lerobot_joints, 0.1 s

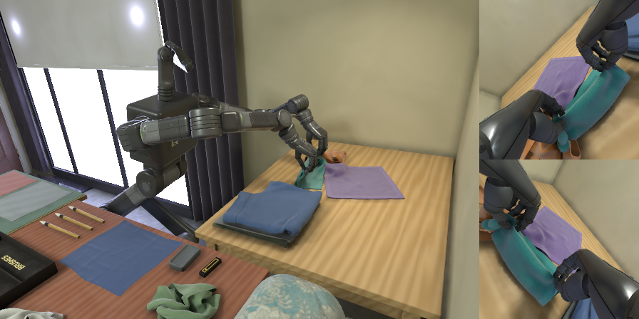R joints 114 4 -109 71 -100 57 -121, 623 72 855, -5 -1 -100, 96 27 -5, 0, tips 16 47 121, 21 60 127, 5 56 125, -12 51 121, -28 53 110. L joints 71 39 -41 90 55 -84 17, 622 234 856, -5 1 -100, -96 29 5, 2, tips 18 -43 122, 23 -61 126, 4 -60 125, -13 -54 122, -27 -55 109. Torso joints 172. Base. Camera 930 -1066 1413, -42 82 -40, 90 43 -7
{"right_j1.pos": 114.2, "right_j2.pos": 3.7, "right_j3.pos": -109.2, "right_j4.pos": 71.1, "right_j5.pos": -99.9, "right_j6.pos": 56.9, "right_j7.pos": -121.0, "right_grip.pos": 0, "right_thumb_x.pos": 16.1, "right_thumb_y.pos": 46.5, "right_thumb_z.pos": 121.1, "right_index_x.pos": 20.6, "right_index_y.pos": 60.1, "right_index_z.pos": 126.5, "right_middle_x.pos": 4.6, "right_middle_y.pos": 56.5, "right_middle_z.pos": 125.0, "right_ring_x.pos": -12.3, "right_ring_y.pos": 51.0, "right_ring_z.pos": 121.5, "right_little_x.pos": -27.9, "right_little_y.pos": 53.4, "right_little_z.pos": 109.5, "left_j1.pos": 71.4, "left_j2.pos": 38.8, "left_j3.pos": -41.3, "left_j4.pos": 89.9, "left_j5.pos": 54.5, "left_j6.pos": -84.4, "left_j7.pos": 16.5, "left_grip.pos": 3, "left_thumb_x.pos": 17.8, "left_thumb_y.pos": -43.0, "left_thumb_z.pos": 121.6, "left_index_x.pos": 23.3, "left_index_y.pos": -61.0, "left_index_z.pos": 125.8, "left_middle_x.pos": 4.3, "left_middle_y.pos": -59.9, "left_middle_z.pos": 125.2, "left_ring_x.pos": -13.0, "left_ring_y.pos": -53.7, "left_ring_z.pos": 121.9, "left_little_x.pos": -27.4, "left_little_y.pos": -55.0, "left_little_z.pos": 109.2, "t1.pos": 172.0, "forward.pos": 0.0, "left.pos": 0.0, "turn_left.pos": 0.0}

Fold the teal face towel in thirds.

{"right_j1.pos": 111.6, "right_j2.pos": 0.4, "right_j3.pos": -108.0, "right_j4.pos": 61.3, "right_j5.pos": -96.1, "right_j6.pos": 58.0, "right_j7.pos": -128.5, "right_grip.pos": 0, "right_thumb_x.pos": 21.0, "right_thumb_y.pos": 78.8, "right_thumb_z.pos": 100.8, "right_index_x.pos": 19.5, "right_index_y.pos": 31.2, "right_index_z.pos": 113.5, "right_middle_x.pos": 5.2, "right_middle_y.pos": 44.8, "right_middle_z.pos": 118.8, "right_ring_x.pos": -12.3, "right_ring_y.pos": 50.7, "right_ring_z.pos": 121.4, "right_little_x.pos": -27.9, "right_little_y.pos": 52.6, "right_little_z.pos": 109.5, "left_j1.pos": 74.0, "left_j2.pos": 35.5, "left_j3.pos": -42.7, "left_j4.pos": 82.7, "left_j5.pos": 54.2, "left_j6.pos": -84.6, "left_j7.pos": 13.4, "left_grip.pos": 0, "left_thumb_x.pos": 21.2, "left_thumb_y.pos": -76.4, "left_thumb_z.pos": 101.3, "left_index_x.pos": 19.5, "left_index_y.pos": -35.8, "left_index_z.pos": 114.6, "left_middle_x.pos": 4.7, "left_middle_y.pos": -46.8, "left_middle_z.pos": 119.1, "left_ring_x.pos": -12.8, "left_ring_y.pos": -52.5, "left_ring_z.pos": 121.4, "left_little_x.pos": -27.4, "left_little_y.pos": -54.9, "left_little_z.pos": 109.2, "t1.pos": 172.0, "forward.pos": 0.1, "left.pos": 0.0, "turn_left.pos": 0.0}
